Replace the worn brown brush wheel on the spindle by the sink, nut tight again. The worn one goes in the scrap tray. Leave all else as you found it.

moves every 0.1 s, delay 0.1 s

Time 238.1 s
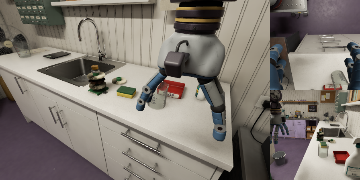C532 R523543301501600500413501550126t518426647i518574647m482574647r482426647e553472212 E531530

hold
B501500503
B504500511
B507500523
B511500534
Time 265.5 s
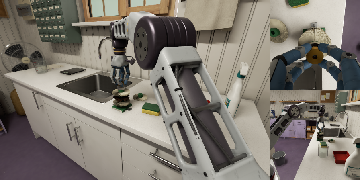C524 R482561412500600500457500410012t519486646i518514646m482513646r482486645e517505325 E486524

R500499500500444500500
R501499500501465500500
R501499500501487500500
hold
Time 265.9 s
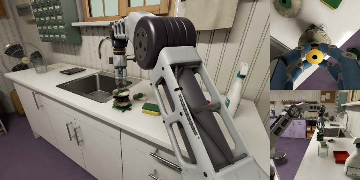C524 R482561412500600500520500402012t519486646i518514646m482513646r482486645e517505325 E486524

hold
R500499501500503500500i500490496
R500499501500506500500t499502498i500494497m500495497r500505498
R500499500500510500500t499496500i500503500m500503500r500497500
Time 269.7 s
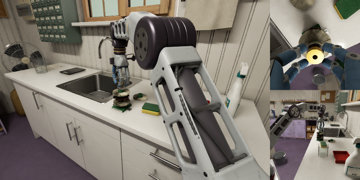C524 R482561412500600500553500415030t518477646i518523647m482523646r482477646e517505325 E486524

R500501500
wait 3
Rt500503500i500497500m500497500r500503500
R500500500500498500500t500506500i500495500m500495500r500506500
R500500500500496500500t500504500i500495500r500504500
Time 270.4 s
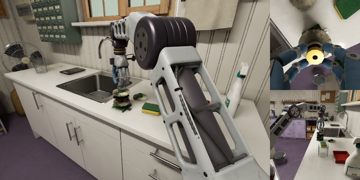C524 R482562412500600500554500416027t518479646i518522647m482522646r482479646e517505325 E486524

R500500500500495500500t500504500i500495500m500495500r500504500
R500500500500493500500t500504500i500495500m500495500r500504500
R500500500500487500500i500495500m500495500r500504500
R500500500501470500500t500501500i500497499m500497499r500503499
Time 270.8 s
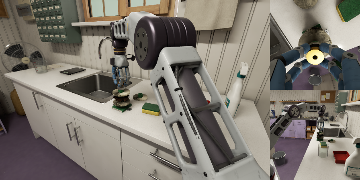C524 R482562412500600500562500421017t518484646i518517647m482517647r482483647e517505325 E486524

R500500500501453500500t500504498i500493497m500492497r500507497
R500500500501444500500t500507497i500488495m500488495r500512495
R500500500501441500500t500507497i500488495
R500499500501440500500
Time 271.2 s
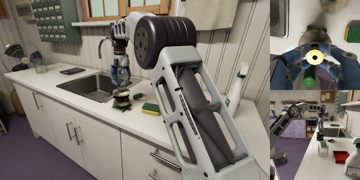C524 R482562412500600500598500479012t519486646i518514646m482514646r482485646e517505325 E486524

R500499500500440500500
R500499500500440500500i500490496m500491496
R500499500501439500500
R500499500501439500500
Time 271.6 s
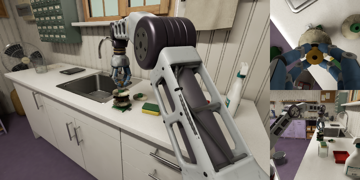C524 R482562412500600500578500563012t519486646i518514646m482514646r482485646e517505325 E486524

R500499500501440500500
R500499500501440500500
R500499500500439500500
R500499500500439500500
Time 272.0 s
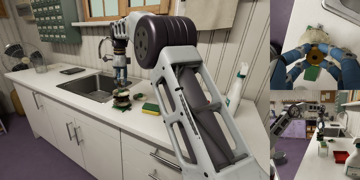C524 R482562412500600500499500600012t519486646i518514646m482514645r482485646e517504324 E486524

R500499500501440500500
R500499500501440500500
R500499500500440500500
R500499500500440500500
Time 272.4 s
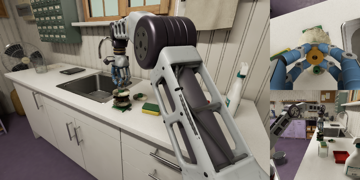C524 R482562412500600500421500562012t519486646i518514646m482514645r482485646e517505324 E486524

R500499500501439500500
R500499500501439500500
R500499500500440500500
R500499500500440500500
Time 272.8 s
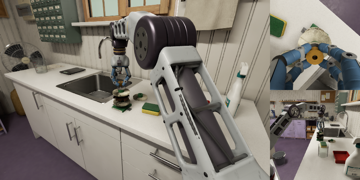C524 R482561412500600500403500477012t519486645i518514646m482514645r482485646e517505325 E486524

R501499500500439500500
R501499500501439500500
R500499500501440500500
R500499500500440500500
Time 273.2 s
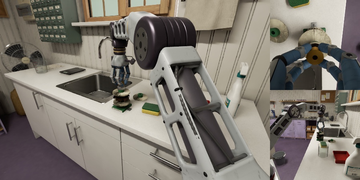C524 R482561412500600500457500410012t519486645i518514646m482514645r482485646e517505325 E486524

R500499500500444500500
R500499500500464500500
hold
hold
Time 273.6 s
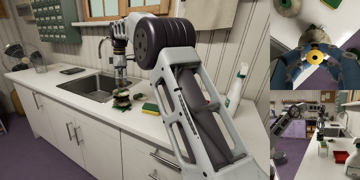C524 R482561412501600499520499402012t519486645i518514646m482514645r482485646e517505325 E486524

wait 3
R500498500
hold
hold
R500498500500502501500t500503499i500494498m500496499r500505498
R500498500500506500500t500499500i500499500m500499500r500501500
R500499500500509500500i500501500m500501500r500499500
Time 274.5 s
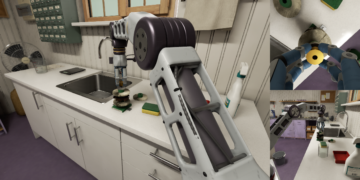C524 R482561412500600499519499402012t519486646i518514646m482514646r482485646e517505325 E486524

R500499500500514500500
R500499500500530500500t500499500i500501500m500500499r500499500
R500500500500547500500i500501500m500500499r500499500
R500500500500556500500t500495500i500506500m500504500r500494500
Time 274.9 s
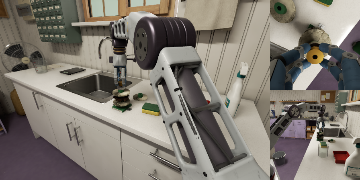C524 R482561412500600500493500400016t519484646i518516646m482517646r482484646e517505325 E486524

R500500500499559500500t500494500i500507500m500506500r500493500
R500500500499560500500
R500501500499560500500i500503500
R500500500499560500500t499499501m500501501r500499501
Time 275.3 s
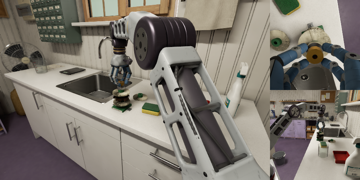C524 R482561412500600500420500440028t519478646i518522646m482521646r482478646e517505325 E486524

R500500500499560500500m500501501
R501500500500560500500
R501500500500560500500
R500500500499560500500
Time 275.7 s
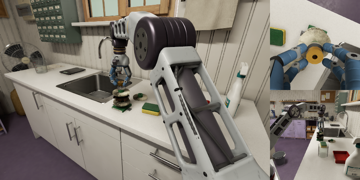C524 R482561412500600500403500525030t518477647i518523646m482523647r482477647e517505325 E486524

R500501500499560500500
R500500500500560500500
R500499500500560500500
R500500500499560500500
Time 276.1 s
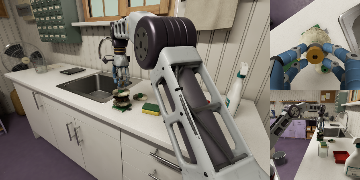C524 R482561412500600500458500591030t518477647i518523646m482523647r482477647e517505325 E486524

R500501500499556500500
R500500500500535500500
R500500500500513500500
hold
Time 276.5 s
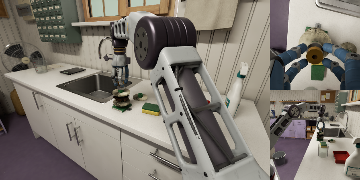C524 R482561412500600500531500595030t518477647i518523646m482523647r482477647e517505325 E486524

R500500500
Rt500503500i500499500m500498500r500502500
R500500500500499500500t500506500i500495500m500495500r500506500
R500500500500498500500m500495500
R500500500500496500500t500506500i500495500m500495500r500506500
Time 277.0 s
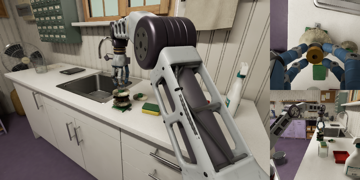C524 R482561412500600500532500595026t518480647i518522646m482521647r482479647e517505325 E486524

R500500500500495500500t500506500i500495500m500494500r500506500
R500500500500492500500t500501500i500495500m500494500r500506500
R500500500500487500500i500495500m500499499r500501499
R500500500501470500500t500506498i500495498m500494498r500507497
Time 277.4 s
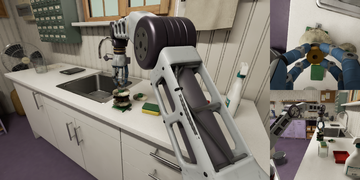C524 R482561412500600500525500597016t518485647i518517647m482516647r482484648e517505325 E486524

R500500500501453500500t500512496i500489495m500488495r500514494
R500500500501444500500t500516494i500482492m500481492r500521491
R500500500500441500500t500514493i500482492m500480491r500520491
R500499500500440500500t499513494
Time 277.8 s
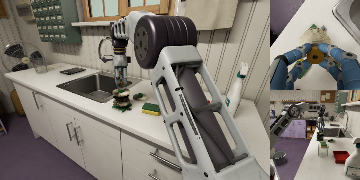C524 R482561412500600500465500594011t519488647i518514646m482514646r482487646e517504324 E486524

R500499500501440500500m500482492
R500499500501440500500
R499499500500440500500
R499499500500440500500
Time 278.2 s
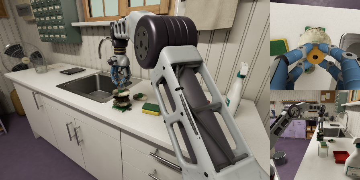C524 R482561412500600500405500532009t520489646i518514646m482513646r482488646e517504324 E486524

R500499500501440500500
R500499500501439500500
R500498500501439500500
R500498499500440500500
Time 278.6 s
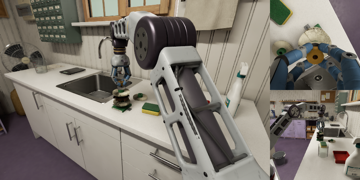C524 R482561412500600500416500446009t520489646i518514646m482513646r482488646e517505325 E486524

R500497499500440500500
R500498500501440500500
R500498500501444500500
R500499500500465500500
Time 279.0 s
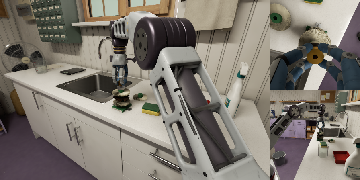C524 R482560412500600500489500401009t520489646i518514646m482513646r482488646e517505325 E486524

R500500500500487500500
hold
hold
R500498500
